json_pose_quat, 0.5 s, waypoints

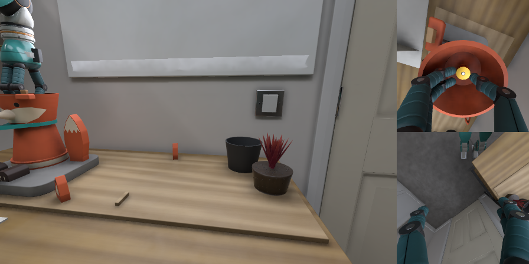R 418 -135 407, 0 0 -100, 0 100 0, 126, tips 0 -75 146, 12 74 147, -12 74 147. L 199 715 192, -1 0 -100, 60 80 -1, 25, tips 0 21 145, 12 -20 146, -12 -21 146. Base. Head 46 13. Camera 173 67 227, 68 70 -22, 72 -70 0
{"right": {"position": [0.418, -0.135, 0.407], "rotation": [0.001, 0.001, 1.000, 0.000], "gripper": 0.126, "thumb": [0.000, -0.075, 0.146], "index": [0.012, 0.074, 0.147], "middle": [-0.012, 0.074, 0.147]}, "left": {"position": [0.199, 0.715, 0.192], "rotation": [0.006, -0.318, -0.948, 0.001], "gripper": 0.025, "thumb": [0.000, 0.021, 0.145], "index": [0.012, -0.020, 0.146], "middle": [-0.012, -0.021, 0.146]}, "base": [0.000, 0.000, 0.000], "head": [0.800, 0.226]}

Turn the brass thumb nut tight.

{"left": {"position": [0.199, 0.715, 0.186], "index": [0.012, -0.021, 0.146]}, "head": [0.798, 0.226]}
